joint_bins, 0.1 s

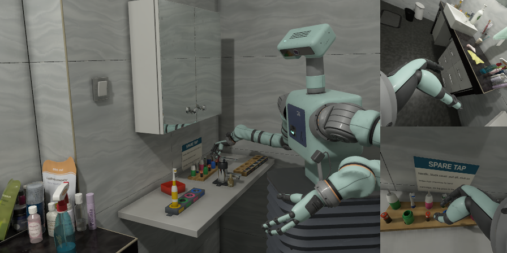R joints -13 40 42 84 79 -59 38, 330 -656 854, 48 33 -81, 58 -82 0, 12, tips 13 22 104, 13 56 105, 5 37 63. L joints -58 56 48 132 97 -38 96, 294 456 1034, 64 -68 -37, -52 -73 45, 81, tips 13 10 103, 18 -89 104, 3 -89 105. Torso joints 276. Base. Camera 510 1225 1401, -3 -98 -19, -100 3 -3

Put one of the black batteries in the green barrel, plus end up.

129 127 127 127 126 129 127 38 128 128 128 128 128 128 128 128 128 128 128 128 128 128 128 128 255 128 128 128 128 128 128 128 128 128 128 128 128 128
